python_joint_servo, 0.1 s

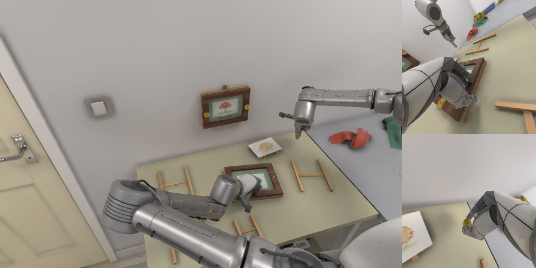R joints 88 45 -91 73 -118 80 -79, 750 -223 78, 3 -2 -100, 67 -74 4, 9, tips 16 33 134, 16 68 135, 7 48 68, -11 47 60. L joints 80 69 -115 126 -7 -16 88, 511 117 41, 11 -17 -98, -52 83 -20, 34, tips 14 -25 134, 26 -75 136, 7 -76 135, -11 -43 71. Torso joints 653. Base. Camera -51 435 898, 74 -17 -65, -26 -96 -4
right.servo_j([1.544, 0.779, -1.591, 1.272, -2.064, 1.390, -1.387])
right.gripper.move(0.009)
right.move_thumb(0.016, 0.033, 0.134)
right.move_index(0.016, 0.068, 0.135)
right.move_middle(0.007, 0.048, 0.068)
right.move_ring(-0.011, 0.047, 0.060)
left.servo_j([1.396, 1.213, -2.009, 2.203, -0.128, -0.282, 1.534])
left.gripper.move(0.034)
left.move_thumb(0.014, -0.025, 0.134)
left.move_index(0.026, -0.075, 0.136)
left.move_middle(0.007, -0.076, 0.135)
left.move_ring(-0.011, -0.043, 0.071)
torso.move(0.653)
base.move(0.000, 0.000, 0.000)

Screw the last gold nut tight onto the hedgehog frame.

right.servo_j([1.552, 0.838, -1.594, 1.444, -2.098, 1.278, -1.497])
right.gripper.move(0.000)
right.move_thumb(0.017, 0.043, 0.132)
right.move_index(0.018, 0.058, 0.132)
right.move_ring(-0.011, 0.046, 0.060)
left.servo_j([1.406, 1.189, -2.035, 2.188, -0.109, -0.285, 1.531])
left.gripper.move(0.038)
left.move_thumb(0.015, -0.026, 0.134)
left.move_index(0.026, -0.079, 0.137)
left.move_middle(0.007, -0.080, 0.139)
left.move_ring(-0.011, -0.043, 0.072)
torso.move(0.652)
